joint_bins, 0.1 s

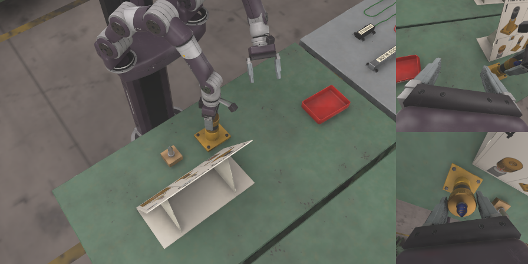R joints -19 34 20 95 0 32 167, 446 -54 128, 0 0 -100, 53 -85 0, 66. L joints 16 2 47 105 109 37 31, 492 180 228, 65 -41 -64, -54 -84 -1, 94. Torso joints 802. Base. Camera 1102 -610 1379, -44 32 -84, 65 76 -5

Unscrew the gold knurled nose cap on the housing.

127 128 128 128 126 128 130 178 128 128 128 128 128 128 128 255 128 128 128 128
